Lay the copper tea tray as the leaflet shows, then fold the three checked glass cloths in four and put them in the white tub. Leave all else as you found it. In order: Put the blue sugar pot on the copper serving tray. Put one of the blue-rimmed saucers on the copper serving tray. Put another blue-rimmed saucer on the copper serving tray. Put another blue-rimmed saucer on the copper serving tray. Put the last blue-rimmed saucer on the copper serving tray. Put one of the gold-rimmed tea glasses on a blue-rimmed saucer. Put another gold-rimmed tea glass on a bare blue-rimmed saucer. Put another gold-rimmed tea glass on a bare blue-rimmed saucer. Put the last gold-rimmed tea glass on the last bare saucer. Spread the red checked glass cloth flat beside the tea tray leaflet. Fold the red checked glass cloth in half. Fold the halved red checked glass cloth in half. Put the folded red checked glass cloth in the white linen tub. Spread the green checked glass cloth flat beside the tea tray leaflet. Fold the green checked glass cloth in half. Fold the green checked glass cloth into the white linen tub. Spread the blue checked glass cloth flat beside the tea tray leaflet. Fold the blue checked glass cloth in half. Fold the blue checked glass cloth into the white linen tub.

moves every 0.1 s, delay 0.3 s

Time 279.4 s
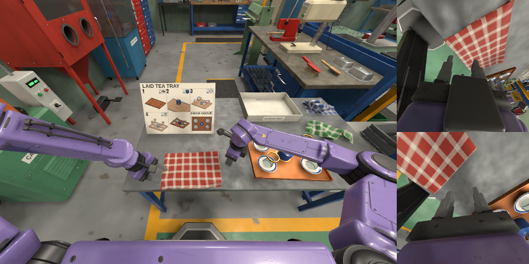C550 R538645327498600503555499584046e613587286 L460642306539592504553474581046e406521270 E500550

L500499500
hold
hold
R498501501500502500500 L505500500500502500500
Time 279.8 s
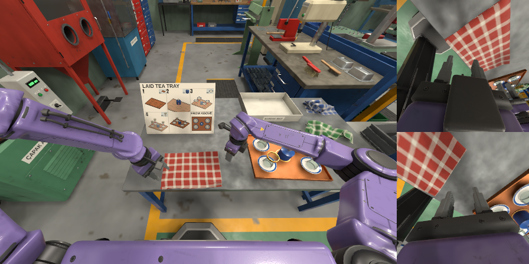C550 R539643330500600500563500578046e611586288 L461640307531595500560481577046e417517271 E500550

R496501503500505500500 L513501499501505502500
R493502507500510500500 L525503499502510504500
R491503511500514500500 L537505498502514506500e538500515
R489504515500518500500 L547507498503518507500
R487504517500521500500 L554508497503521508500
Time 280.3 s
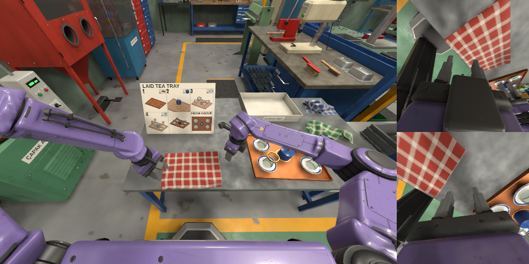C550 R538643331500600500565500576046e611586289 L463640307530595500562481576046e419517271 E500550

R485504518500523500500 L557508497504523509500
R484504517500523500500 L558508496504523509500
R485504517500523500500 L559508496504523509500
R486504516501522500500 L556508496503522508500
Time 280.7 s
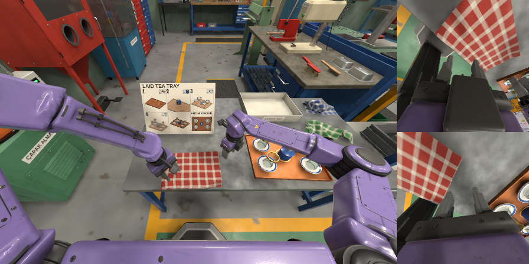C550 R535644334500600500576500565046e607588291 L474642306523597498574484565046e432517275 E500550

R489503513501517500500 L542507496502516506500e532512507
L526504497501510503500e504512514
Le481512521
Le469513524
